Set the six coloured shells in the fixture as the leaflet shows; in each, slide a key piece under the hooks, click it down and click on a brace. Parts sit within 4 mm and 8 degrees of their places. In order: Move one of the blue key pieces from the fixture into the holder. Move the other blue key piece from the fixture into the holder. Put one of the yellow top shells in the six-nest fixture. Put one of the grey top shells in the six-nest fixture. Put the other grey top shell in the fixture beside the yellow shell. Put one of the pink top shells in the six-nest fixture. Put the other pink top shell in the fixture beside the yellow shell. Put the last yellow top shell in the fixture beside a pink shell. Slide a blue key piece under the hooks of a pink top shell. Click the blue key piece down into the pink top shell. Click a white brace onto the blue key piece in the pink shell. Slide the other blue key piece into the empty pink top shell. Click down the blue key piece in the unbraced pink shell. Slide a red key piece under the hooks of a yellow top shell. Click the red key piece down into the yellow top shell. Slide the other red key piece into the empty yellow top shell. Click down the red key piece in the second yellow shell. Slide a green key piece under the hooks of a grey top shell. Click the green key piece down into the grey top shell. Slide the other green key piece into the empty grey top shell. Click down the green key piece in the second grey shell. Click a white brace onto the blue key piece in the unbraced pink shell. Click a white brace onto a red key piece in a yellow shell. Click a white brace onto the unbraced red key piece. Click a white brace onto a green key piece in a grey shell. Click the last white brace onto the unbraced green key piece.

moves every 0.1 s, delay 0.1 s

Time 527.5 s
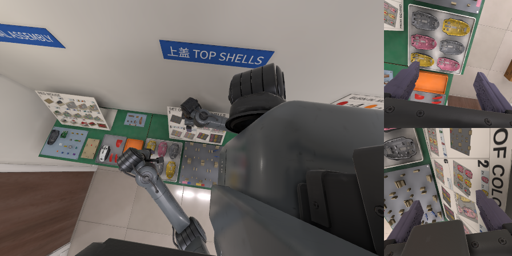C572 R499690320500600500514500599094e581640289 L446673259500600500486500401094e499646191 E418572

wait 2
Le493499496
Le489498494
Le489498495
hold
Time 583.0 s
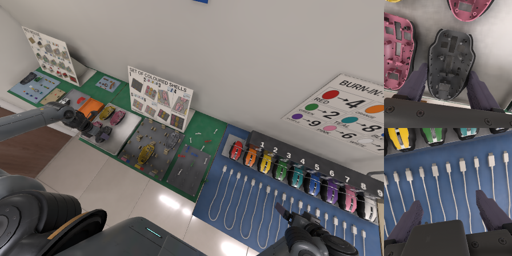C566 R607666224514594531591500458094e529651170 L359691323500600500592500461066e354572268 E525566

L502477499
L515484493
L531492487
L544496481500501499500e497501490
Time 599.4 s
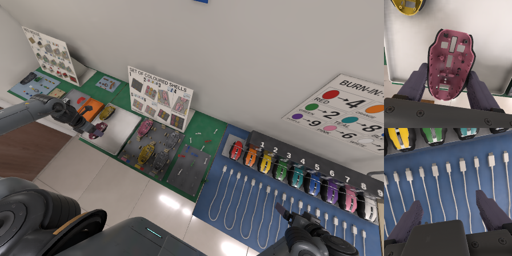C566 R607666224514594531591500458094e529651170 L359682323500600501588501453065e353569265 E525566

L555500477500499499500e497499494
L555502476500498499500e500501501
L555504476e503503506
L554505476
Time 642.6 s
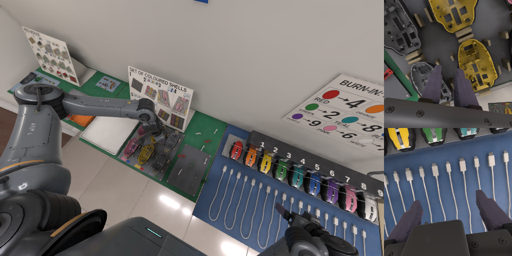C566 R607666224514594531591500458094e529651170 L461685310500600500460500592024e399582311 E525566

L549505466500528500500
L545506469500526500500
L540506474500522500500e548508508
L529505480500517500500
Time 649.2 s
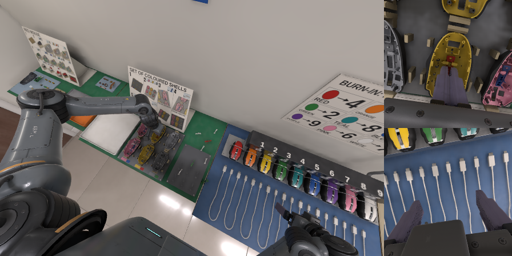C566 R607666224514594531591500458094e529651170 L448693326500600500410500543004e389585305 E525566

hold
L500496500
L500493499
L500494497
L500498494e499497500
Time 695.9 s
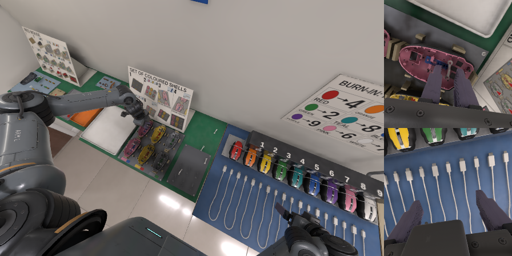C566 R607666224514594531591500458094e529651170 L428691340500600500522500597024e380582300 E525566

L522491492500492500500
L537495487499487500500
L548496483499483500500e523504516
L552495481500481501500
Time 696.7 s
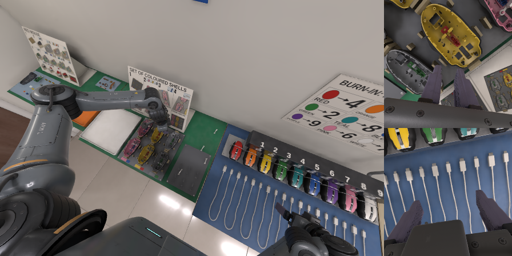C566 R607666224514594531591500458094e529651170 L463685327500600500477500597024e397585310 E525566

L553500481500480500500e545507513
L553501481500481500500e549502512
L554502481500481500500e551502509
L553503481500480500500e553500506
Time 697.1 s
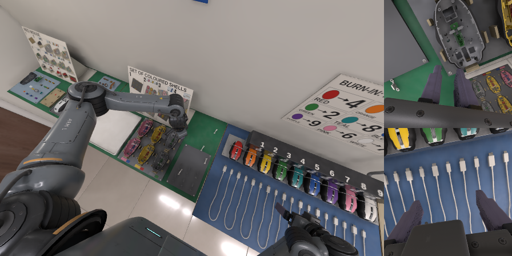C566 R607666224514594531591500458094e529651170 L487685318499600500450500586024e417588315 E525566

L553504480500480500500e553503501
L551504482500481499500e549508496
L546505483500483499500e543510493
L537504486500486500500
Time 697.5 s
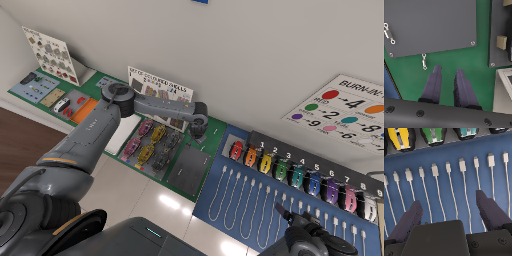C566 R607666224514594531591500458094e529651170 L510687310500600500426500568024e440590316 E525566

L526504490500490500500
L515503494500495500500
hold
hold
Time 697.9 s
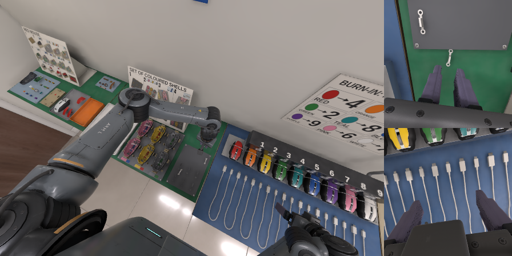C566 R607666224514594531591500458094e529651170 L520688306499600500419500558024e453594313 E525566

hold
hold
L497514497500500499490
L494526494
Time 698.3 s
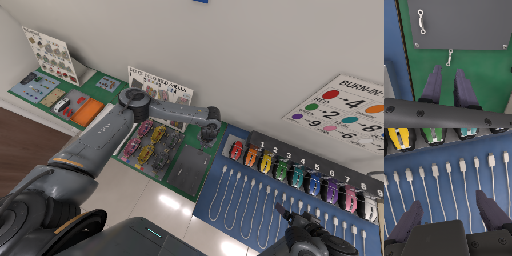C566 R607666224514594531591500458094e529651170 L520689306500600500419500558024e453594313 E525566

L494524495
L498513499
L500506500
hold
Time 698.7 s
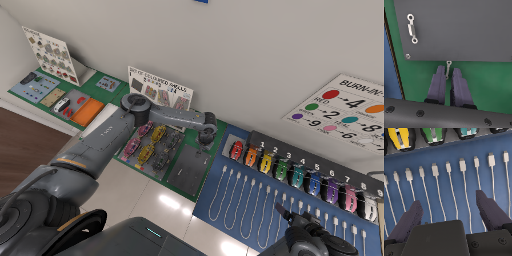C566 R607666224514594531591500458094e529651170 L518698304500600500419500558014e452599311 E525566

L500500500
hold
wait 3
L500500500500499500486
hold
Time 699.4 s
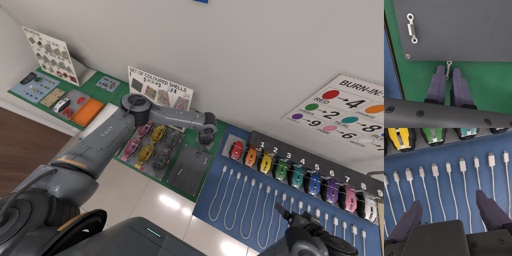C566 R607666224514594531591500458094e529651170 L518698304500600500418500558014e452599311 E525566

hold
hold
hold
hold
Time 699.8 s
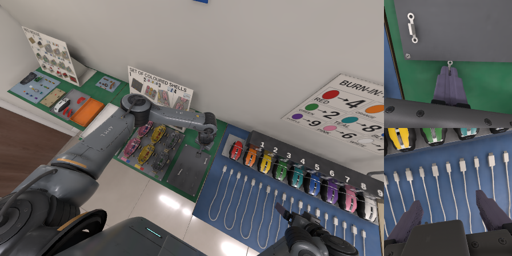C566 R607666224514594531591500458094e529651170 L518698304500600500418500557002e452599311 E525566

L500495500
L500487500
L500479500
L500474500e500484506
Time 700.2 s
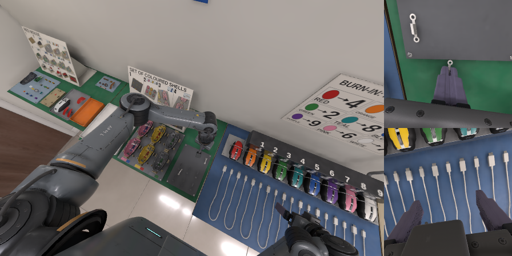C566 R607666224514594531591500458094e529651170 L518695304500600500418500557002e451598312 E525566

L493477503500505501500e495479508
L478485508500512501500e483476510
L463492513499518500500e467478511
L453494517499523500500
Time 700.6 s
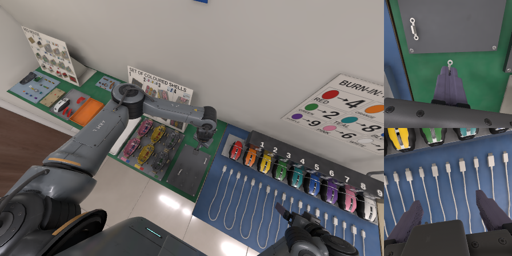C566 R607666224514594531591500458094e529651170 L512686307500600500426500567002e443587317 E525566

L448495518500526500500
L447496519500527500500
L447498518500527500500
L448499519500527500500
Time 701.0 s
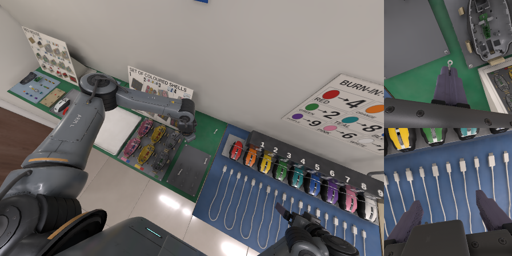C566 R607665224514594531591500458094e529651170 L492683314500600500453500588002e426582318 E525566

L448502519500527500500
L447504519500526500500
L449505518500525500500
L454506516500524501500
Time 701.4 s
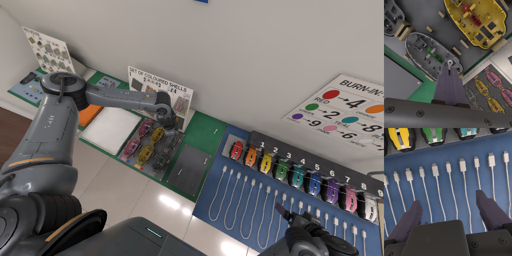C566 R607665224514594531591500458094e529651170 L469684322500600500492500600002e405578314 E525566

L463506513500520501500
L475505509500514500500
L485505506501508500500e492498496
L494508503e500499500
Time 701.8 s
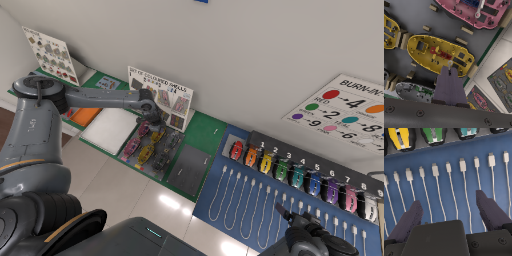C566 R607665224514594531591500458094e529651170 L452686328500600499522501598002e393577309 E525566

L499507501
hold
L500501500
hold
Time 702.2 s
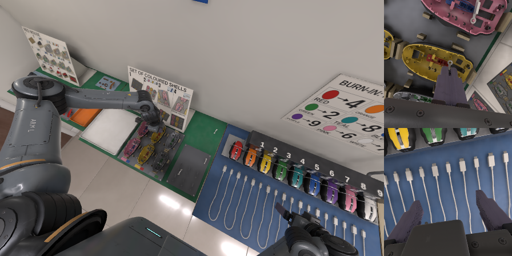C566 R607666224514594531591500458094e529651170 L451689329500600500524500597002e393577309 E525566

hold
L500501500499499500500
L500501501499498500500
L500501501
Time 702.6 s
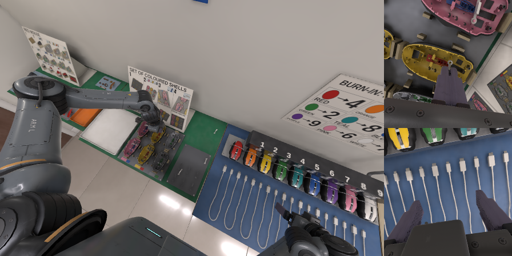C566 R607666224514594531591500458094e529651170 L451689329500600500523501597002e394577309 E525566

L500502500
L500504500
L500505500
hold
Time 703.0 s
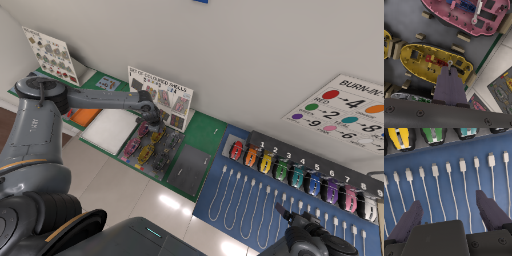C566 R607666224514594531591500458094e529651170 L451691329500600499522501597002e394578310 E525566

hold
hold
L500503500
L500506500
L500506500
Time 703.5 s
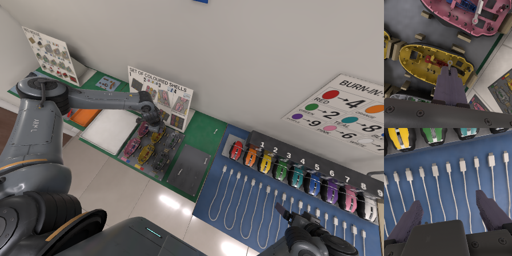C566 R607666224514594531591500458094e529651170 L451691329500600499522501597002e395579310 E525566

L500508500
hold
hold
L499504499
L499500499
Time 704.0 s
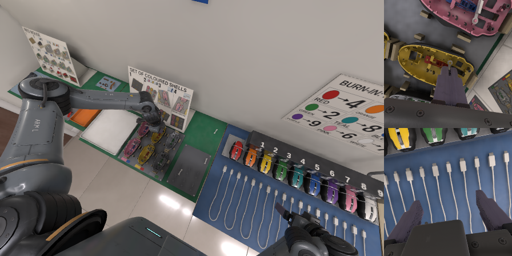C566 R607666224514594531591500458094e529651170 L451692329500600499522501597002e395579310 E525566

hold
L500500500
hold
hold
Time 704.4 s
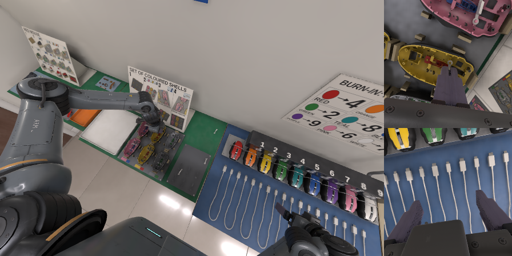C566 R607666224514594531591500458094e529651170 L450692329500600499522501597002e394579310 E525566

hold
L500500500500500500522
hold
hold
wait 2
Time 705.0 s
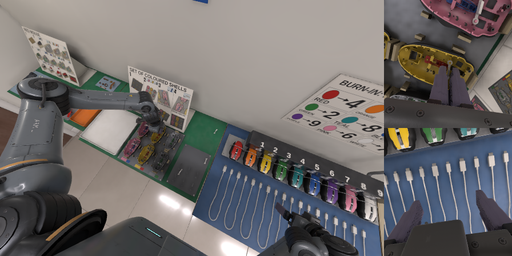C566 R607666224514594531591500458094e529651170 L450692329500600500522501597016e394579310 E525566

hold
L500496500
L500490500
L507488496500505500500
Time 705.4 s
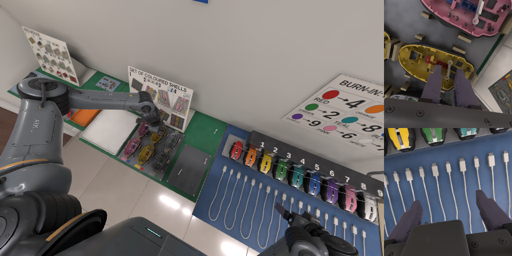C566 R607666224514594531591500458094e529651170 L451690329500600500522501597024e394578309 E525566

L519491487500514500500
L533494478500523500500
L542495471500529500500e532498514
L546495468500532500500e538497515
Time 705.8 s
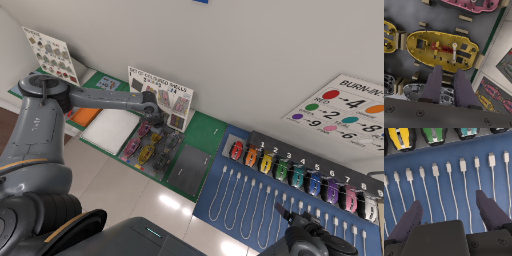C566 R607666224514594531591500458094e529651170 L458687324500600500541500591024e398577312 E525566

L547496468500533500500e543501513
L547497468500533500500e546500512
Re499501501 L546499468500533500500
L546500468500533500500
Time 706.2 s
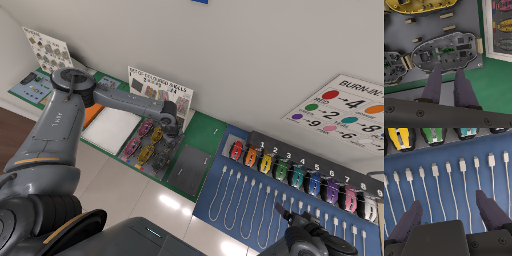C566 R607666224514594531591500458094e529651170 L479685310500600500580500560024e417577317 E525566

L547500468500533499500
L547502467499533499500
L547504467499533500500
L545505469500532500500
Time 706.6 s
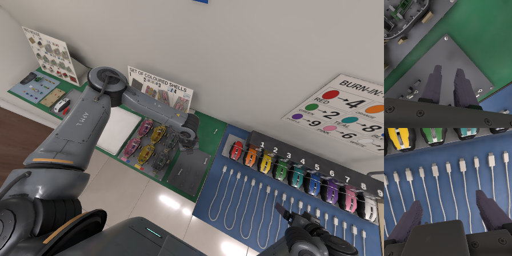C566 R607666224514594531591500458094e529651170 L500685295500600500599500512024e441578318 E525566

L541505472500529500500e551501487
L532505478500523500500
L522504485500516499500
L512502491500510499500
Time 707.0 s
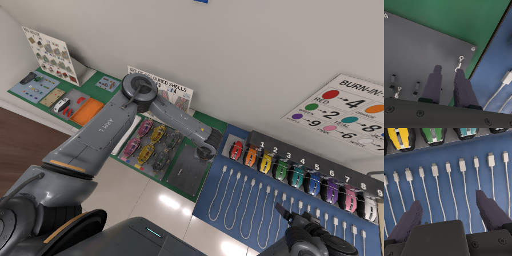C566 R607666224514594531591500458094e529651170 L517688283500600500595500469024e462580313 E525566

L505501497
hold
hold
hold
